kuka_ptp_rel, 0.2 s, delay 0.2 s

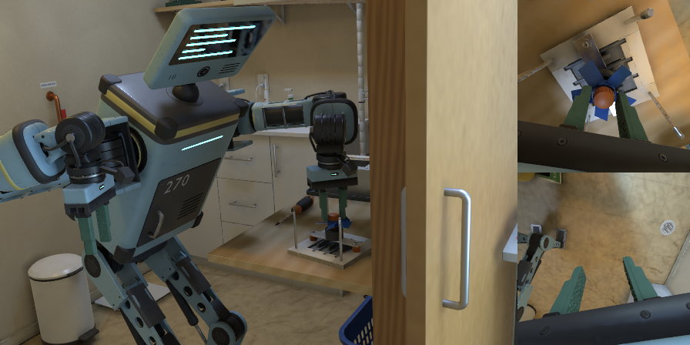R joints 126 103 -71 129 105 -109 5, 290 -473 172, 0 0 -100, 39 -92 0, 50. L joints 126 14 -91 84 -85 91 -158, 535 25 92, 0 1 -100, -74 -67 0, 33. Torso joints 355. Base. Camera 1098 -1105 542, -54 80 -26, 83 55 -7

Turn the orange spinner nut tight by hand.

R: PTP_REL {A1 0.87, A2 -0.23, A3 0.23, A4 -0.23, A5 0.42, A6 -0.76, A7 0.15}
L: PTP_REL {A1 1.22, A2 0.02, A3 -0.56, A4 0.14, A5 0.90, A6 -0.29, A7 22.10}
SET_torso({t1 -4.0})
